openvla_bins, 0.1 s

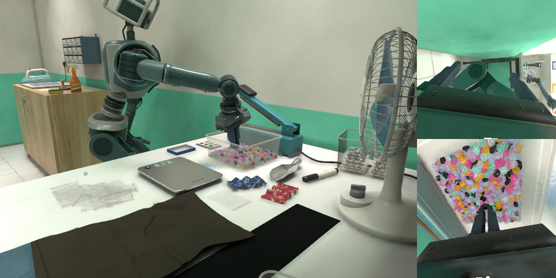R 91 17 1051, 13 88 46, -74 40 -54, 7. L -376 69 1925, 90 28 -34, -1 -76 -65, 110. Base. Camera 1103, -1 -96 -27

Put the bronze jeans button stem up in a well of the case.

125 115 128 123 125 136 1 128 128 128 128 128 128 255 128 128 128
